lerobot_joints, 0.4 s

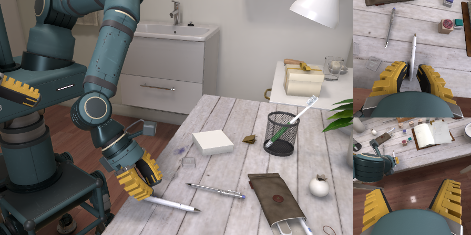R joints -20 19 -33 139 143 21 11, 497 -206 216, 66 21 -72, 26 -96 -4, 87. L joints -6 73 21 87 70 -56 117, 658 -31 41, 59 21 -78, 31 -95 -2, 23. Torso joints 82. Camera 1023 -401 455, -56 70 -44, 78 62 1
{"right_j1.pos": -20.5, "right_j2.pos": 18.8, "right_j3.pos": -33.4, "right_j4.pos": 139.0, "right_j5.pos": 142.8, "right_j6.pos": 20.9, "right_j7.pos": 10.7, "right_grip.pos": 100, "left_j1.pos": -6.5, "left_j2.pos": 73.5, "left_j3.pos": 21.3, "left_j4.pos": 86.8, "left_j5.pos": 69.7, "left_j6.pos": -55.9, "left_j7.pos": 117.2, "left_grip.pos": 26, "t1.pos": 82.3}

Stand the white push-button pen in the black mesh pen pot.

{"right_j1.pos": -20.4, "right_j2.pos": 18.9, "right_j3.pos": -33.4, "right_j4.pos": 138.9, "right_j5.pos": 142.7, "right_j6.pos": 20.9, "right_j7.pos": 10.7, "right_grip.pos": 100, "left_j1.pos": -6.2, "left_j2.pos": 73.9, "left_j3.pos": 21.6, "left_j4.pos": 86.2, "left_j5.pos": 70.2, "left_j6.pos": -55.8, "left_j7.pos": 118.1, "left_grip.pos": 24, "t1.pos": 82.3}
